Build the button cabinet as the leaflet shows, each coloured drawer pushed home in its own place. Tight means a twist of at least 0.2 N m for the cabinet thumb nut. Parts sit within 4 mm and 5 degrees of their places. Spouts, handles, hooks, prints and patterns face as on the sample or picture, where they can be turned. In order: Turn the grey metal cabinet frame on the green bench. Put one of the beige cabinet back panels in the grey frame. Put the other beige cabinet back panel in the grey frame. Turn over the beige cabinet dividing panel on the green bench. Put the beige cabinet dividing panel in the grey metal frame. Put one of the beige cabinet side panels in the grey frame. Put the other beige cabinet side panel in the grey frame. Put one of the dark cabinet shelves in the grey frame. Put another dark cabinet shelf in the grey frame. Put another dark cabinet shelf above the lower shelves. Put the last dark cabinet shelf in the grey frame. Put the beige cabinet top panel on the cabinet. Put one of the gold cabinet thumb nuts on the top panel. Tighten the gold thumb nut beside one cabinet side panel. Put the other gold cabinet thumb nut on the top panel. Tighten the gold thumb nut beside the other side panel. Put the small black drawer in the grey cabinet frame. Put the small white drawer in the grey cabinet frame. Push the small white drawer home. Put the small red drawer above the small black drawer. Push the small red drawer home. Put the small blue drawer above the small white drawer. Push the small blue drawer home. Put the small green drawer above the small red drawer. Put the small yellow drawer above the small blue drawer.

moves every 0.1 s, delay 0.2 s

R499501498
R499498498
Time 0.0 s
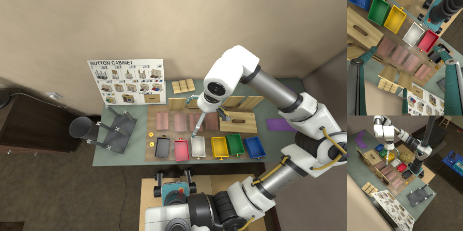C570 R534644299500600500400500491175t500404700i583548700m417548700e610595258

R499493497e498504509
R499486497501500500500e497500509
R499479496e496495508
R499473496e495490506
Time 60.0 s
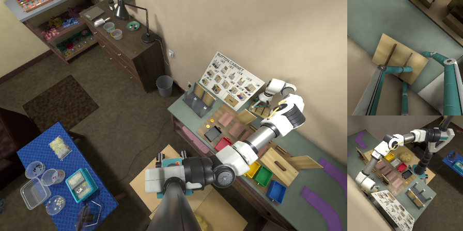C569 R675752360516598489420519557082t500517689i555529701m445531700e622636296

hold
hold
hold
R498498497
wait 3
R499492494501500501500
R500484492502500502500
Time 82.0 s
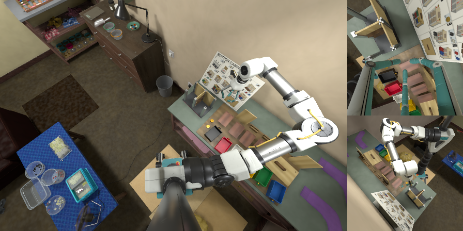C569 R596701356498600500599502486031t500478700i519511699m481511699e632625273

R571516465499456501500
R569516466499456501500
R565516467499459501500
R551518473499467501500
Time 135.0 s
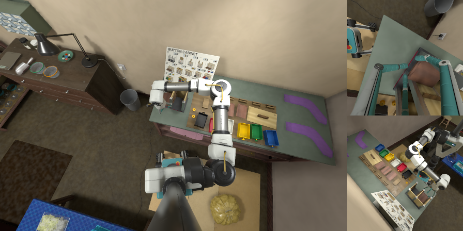C570 R481742354506598519530480593043t500503695i535520700m465520700e563647333

hold
R500501499
R500501500
R501501502
R501500503
R501500504
R501500505
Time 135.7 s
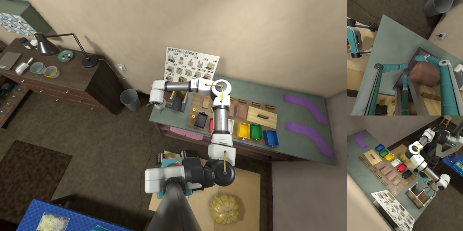C570 R482742355506598520530479593043t500503695i535520700m465520700e563647333

R501501504
R501501504
hold
hold
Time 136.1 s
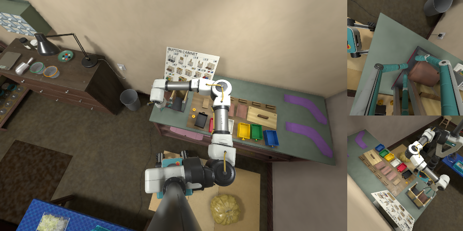C570 R482742356506598519530480593043t500503695i535520700m465520700e564648332

hold
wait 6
R499498491500501500500
R501496482500504500500
R514494472500516503500e514498498
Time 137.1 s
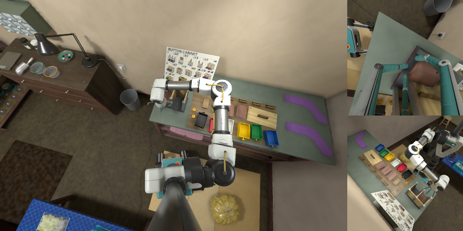C570 R482742357506598520530479593043t500503695i535520700m465520700e564648332

R531495464499528506500e533499494
R547496459498539508500e551501489
R556496456497545509500e559504485
R560496455496548509500
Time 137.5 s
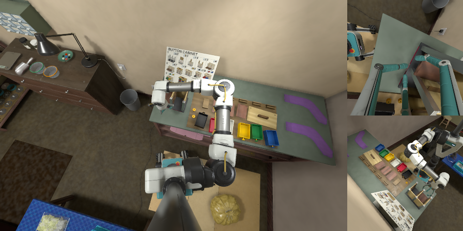C570 R486741350506598519543480588043t500503695i535520700m465520700e568646332

R561497457496549508500
R561496464496550507500
R562497473496550506500
R563497485495550505500
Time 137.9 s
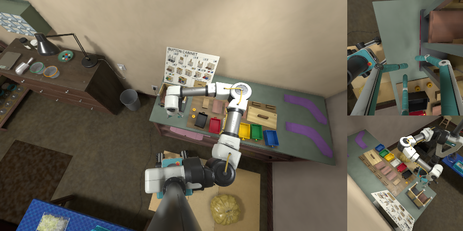C570 R504739337504599513582490556043t500503695i535520700m465520700e588646326

R564498497495550504500e560507458
R566499512495549503500e556506456
R567499524495549503500e549506456
R568500535495549502500e541507460
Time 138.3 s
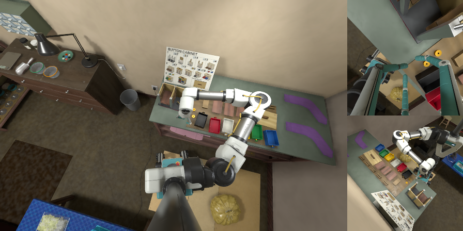C570 R524738331502600507600498505043t500503695i535520700m465520700e609648314

R569500542495550502500e529506468
R570500546495550501500
R570500548495550500500
R571500548495549499500
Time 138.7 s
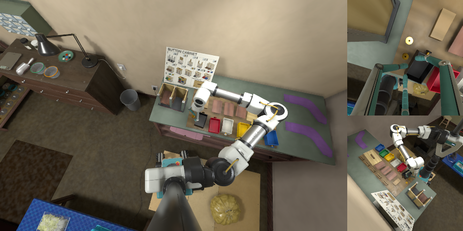C570 R545739341500600500588500453043t500503695i535520700m465520700e624650300

R571500549494549498500
R570501549494549497500
R569502550494549497500
R568504551494548496500e481502524
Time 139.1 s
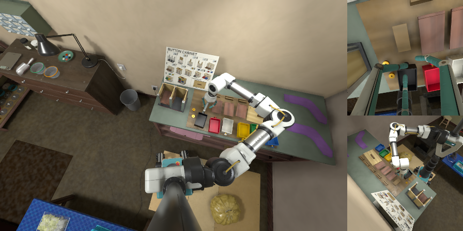C570 R568739356499600493550495414043t500503695i535520700m465520700e629652293

R564508549495546495500e475505531
R551513540496537495500
R536519528497526496500
R520519516499515497500
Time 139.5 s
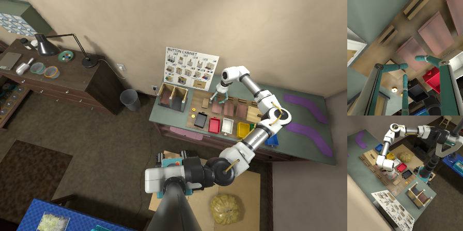C570 R589740372496599487499487401043t500503695i535520700m465520700e626652297

R509515507
hold
hold
hold
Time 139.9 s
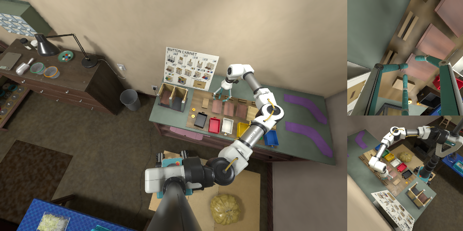C570 R598745379496599484476484404043t500503695i535520700m465520700e622655302

R499500498500500500500
R499500498
hold
hold
hold
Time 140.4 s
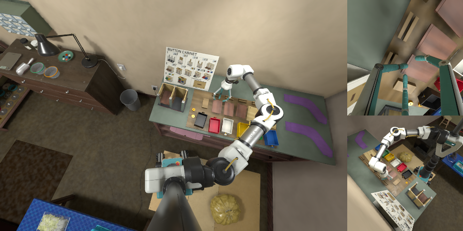C570 R599746380496599485475484404043t500503695i535520700m465520700e622655302

hold
Rt500498501i514509500m485508500
hold
Rt500498501i512507499m488507499
Rm496503500
Ri502501500
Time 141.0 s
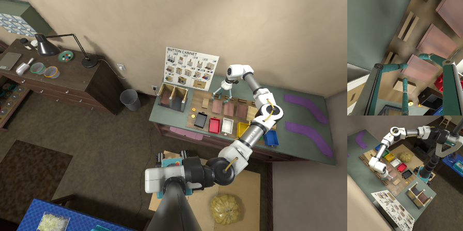C570 R599746380496599485475484404061t500502696i547528700m452527700e622655302

Rm499500500
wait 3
R497505498
R496510498
R496515498
R497517497
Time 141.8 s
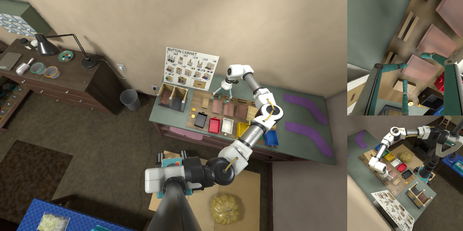C570 R598747380496599485475484404066t500501696i550529700m449529699e622655302

R498514496
R498509495
hold
hold
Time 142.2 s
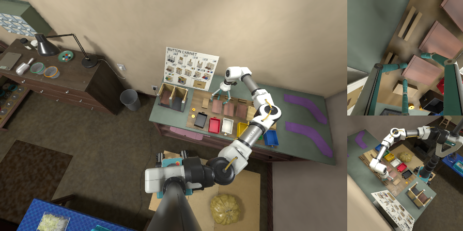C570 R598751380496599485475484404066t500501696i550529700m449529699e621657302

hold
R499500497
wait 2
Rt500501500i490494500m510494500
Rt500502500
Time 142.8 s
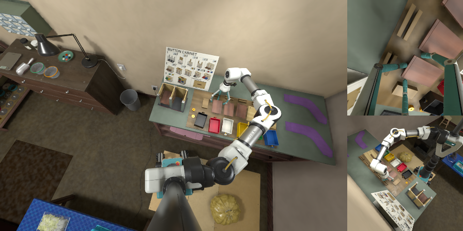C570 R597753379496599485475484404065t500500697i550529700m449529699e621658302

Rt500503500
Ri491496500m507497500
Rt500503499i487494499m510496500
Rt500503498i484493498m513495499
Ri483493499m517494499
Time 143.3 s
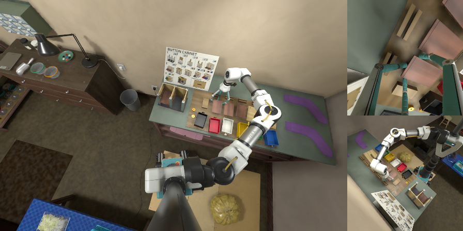C570 R597753379496599485475484404055t500501697i544525700m456524700e621658302

Rt500504497i483494498m518494498
Rt500504497i482495498m518495498
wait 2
Rt500497502i516505501m483505501
Ri519504501m481503501
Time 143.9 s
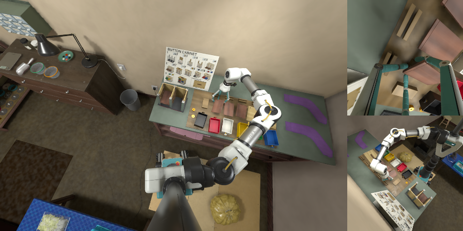C570 R597753379496599485475484404038t500504694i530520698m471520698e621658302

Ri518505501m482505501
Rt500499501i502501500m499501500
Ri504505500m496506500
Ri503504500
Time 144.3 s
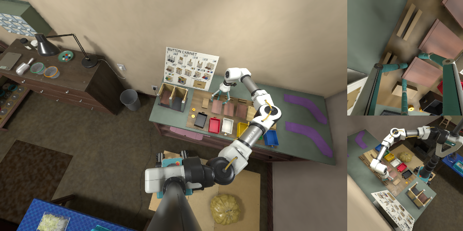C570 R597753379496599485475484404059t500501696i548524699m453524699e621658302

Ri503503500m496503500
Rm499501500
hold
hold
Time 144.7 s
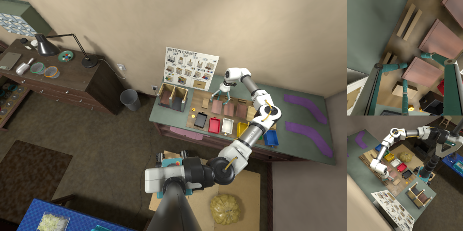C570 R597753379496599485475484404065t500501697i551529699m450529700e621658302

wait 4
R499498497502500500500
R498497495503501500500
R498495495504501499500
R498496495503501499500
R499497496
R499498497501501500500
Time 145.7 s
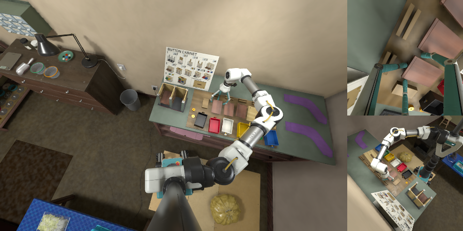C570 R597752378496599487475487404065t500501697i551529699m450529700e623657300

hold
hold
hold
Ri490495500m510494500
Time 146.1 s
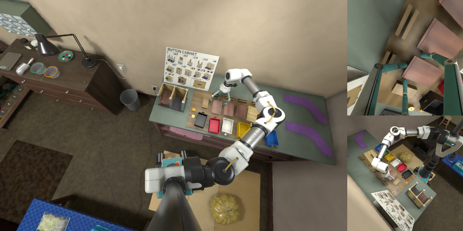C570 R597751378497599489474489404065t500501697i551529699m450529700e624657299

hold
R499500498
Ri493496500m507497500
Rt500501499i489495499m511496499
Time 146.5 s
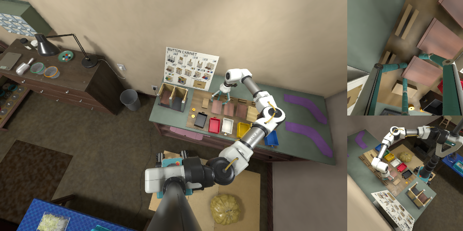C570 R597751378496599489474489404056t500500697i545525700m455525700e624657299

Rt500502499i485493499m514495499
Ri483494499m517494499
Rt500503499i482495498m518495498
Rt500504499i481497498m519496498
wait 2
R499495499
R498489499501499500500
R489477495502493501500
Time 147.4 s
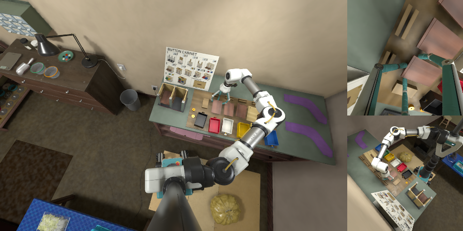C570 R597751378496599489474489404054t500501697i544524700m456524700e624657299

R476468487503486502500
R458462476504476503500
R444460467506468504500
R435460462507463505500e505488493
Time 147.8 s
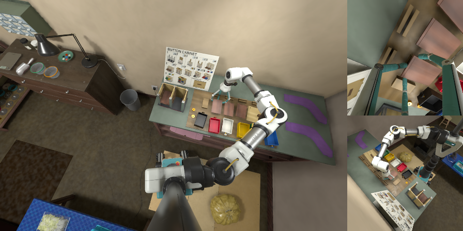C570 R596747378496599490477490403055t500501697i544524700m456524700e625655297

R431460460507461505500
R430461459507460505500
R430461459508459504500
R430461458508459503500
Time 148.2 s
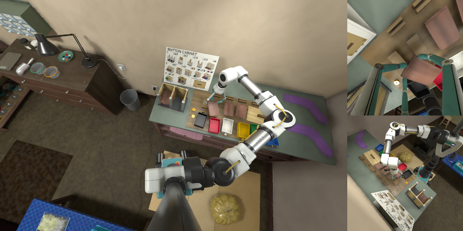C570 R576733367494600496517497401055t500501697i544524700m456524700e629650292

R430461458509459503500e489486514
R429465457509458502500
R429471456510457502500
R430481453511455501500
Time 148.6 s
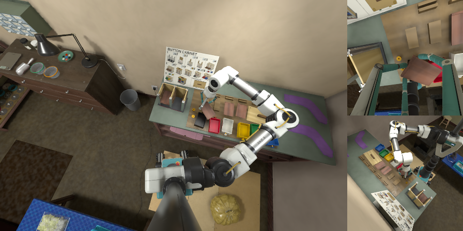C570 R556722357491600502553506416055t500501697i544524700m456524700e628646293

R433493451512454500500
R436506450513453499500
R440517450513453498500
R444527451513453497500e468504532
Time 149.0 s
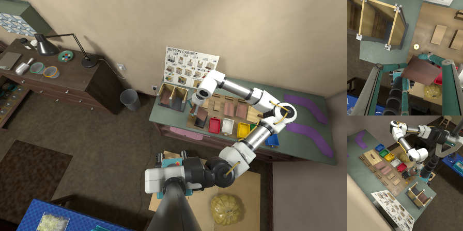C570 R532712341487599510589516457055t500501697i544524700m456524700e623642299

R448533452514453496500e465507533
R453535457514453495500e462507533
R457534463515453495500e462508530
R463531472515454494500
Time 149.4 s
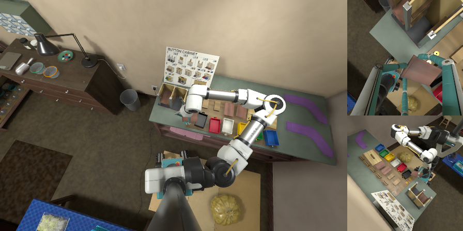C570 R514719327484597517598515509055t500501697i544524700m456524700e613642309

R469527482516454493500
R477523492517455492500
R483519503517456491500
R489517512515460491500
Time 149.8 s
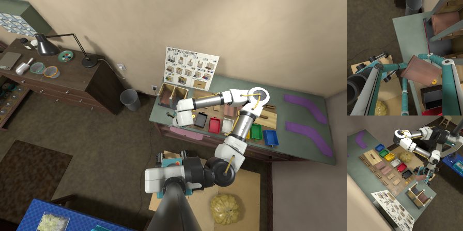C570 R501730319480595524581503558055t500501697i544524700m456524700e600644320

R494516517513467492500e502500499
R498513516509478495500
R500509511505488497500
R500505506
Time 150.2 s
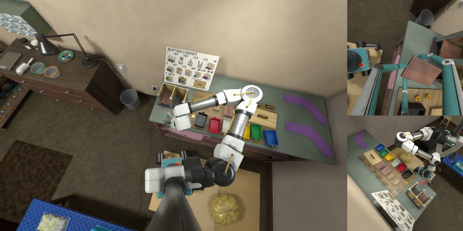C570 R497735322476592530547484587055t500501697i544524700m456524700e596644322

hold
hold
hold
hold
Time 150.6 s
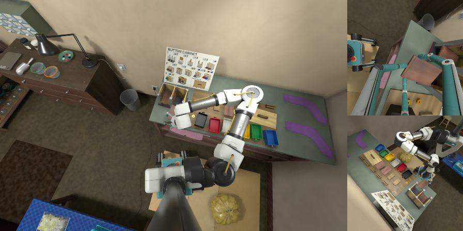C570 R497738325475592531537479590055t500501697i544524700m456524700e597644322

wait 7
R498501498
hold
hold
R500502502499500500500
R501502507497500500500
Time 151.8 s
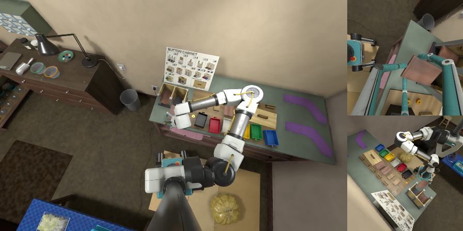C570 R497738325475592531537479590055t500501697i544524700m456524700e597644322

R503502512497500499500
R504502515497500497500
R503503519497500492500
R502505521495500486500
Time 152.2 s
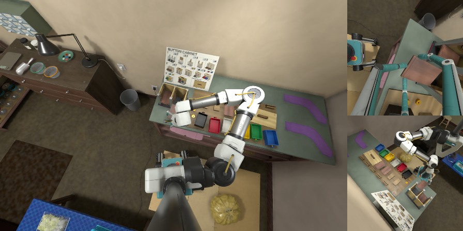C570 R498738328476593529537481591055t500501697i544524700m456524700e598644321

R501506523494500481500
R501506524494500479500
R503506527494500481500
R505505530495500484500e473498511
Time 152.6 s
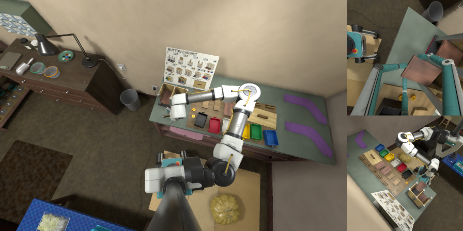C570 R500740335490597524534481592055t500501697i544524700m456524700e593643323

R507505531e484502506
R508505529e496504502
R507504521500500498500
R505503514
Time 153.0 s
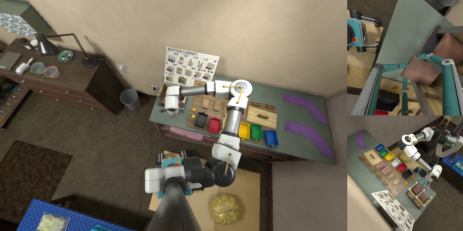C570 R503741344506598519531481593055t500501697i544524700m456524700e583640327

hold
R500502502
hold
hold
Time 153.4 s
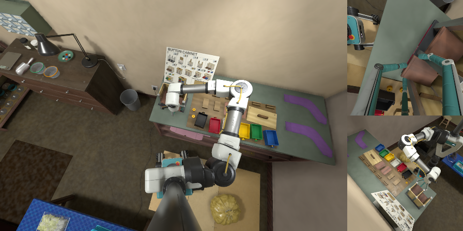C570 R505742349507598518531480593055t500501697i544524700m456524700e584641327

hold
Rt500499500i510506500m490506500
Ri515509500m485509500
Ri516509499m484509499
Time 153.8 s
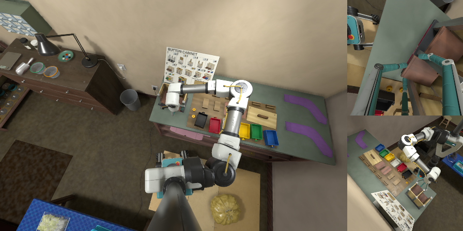C570 R505743349507598519531480593055t500501697i544525700m456524700e584641327

Ri507503499m496502499
Ri504501499m505497500
Rt500501500i500499500m508495501
Ri497497500
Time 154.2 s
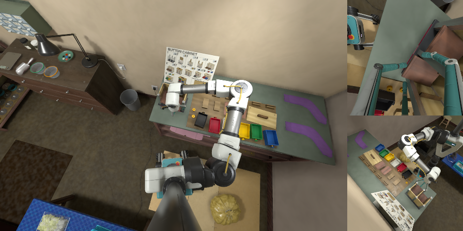C570 R505743349507598519531480593072t500500697i553530700m443532699e584641327

Ri495496500m503498500
hold
Ri499501500m501500500
Ri502502500m500501500
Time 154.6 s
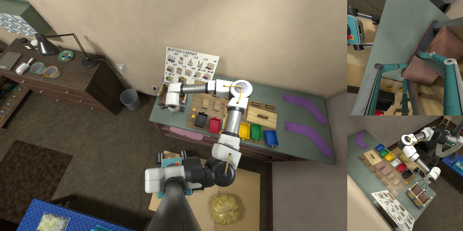C570 R505743349507598519531480593063t500501697i549527699m450528700e584641327

Ri502502500
hold
Ri501501500
R499500498
R498500494
R496500488
R494501483501499500500
R493501481
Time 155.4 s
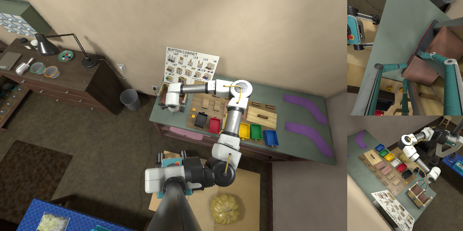C570 R505743349507598519531480593065t500501697i550529699m450528700e584641327

R494501483
R495500487
hold
hold
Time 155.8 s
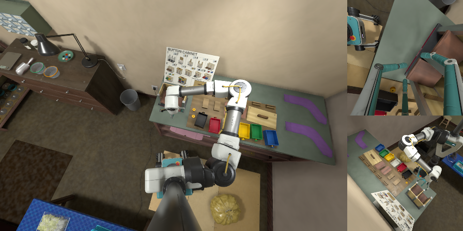C570 R503743344506598520530479593065t500501697i550529699m450528700e582641328

hold
R499501498
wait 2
Ri486492500m515492500
hold
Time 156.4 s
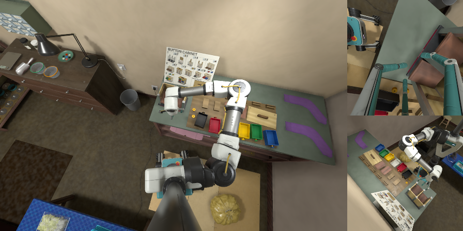C570 R503743343506598520530479593065t500501697i550529699m450528700e582641328

Ri488493500
hold
Ri498499500
hold
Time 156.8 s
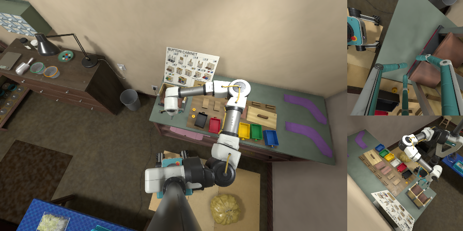C570 R503743343506598520530479593043t500501697i536520699m465521700e582641328

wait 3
R500500501
R501500504
R502500507
R503501508
R502501507
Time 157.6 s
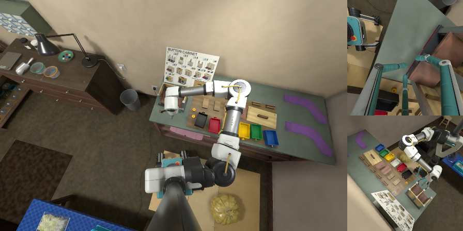C570 R503743344506598520530479593042t500501697i535520699m465521700e582641328

R502501506
hold
hold
hold
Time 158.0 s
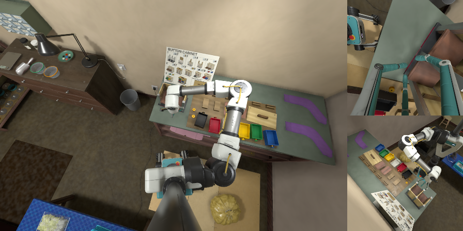C570 R504743346506598520530479593042t500501697i535520699m465521700e583641327

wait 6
R499501499
R499501501500501500500
R500501502
R500501503
R501501504
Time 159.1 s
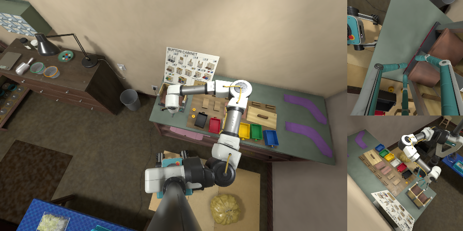C570 R504743347506598520531479593042t500501697i535520699m465521700e583641327

R501500505
R501500505
hold
R500501502
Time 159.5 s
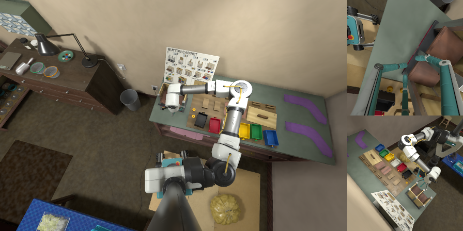C570 R505743349506598519531480593042t500501697i535520699m465521700e584641327

hold
hold
hold
R499500498
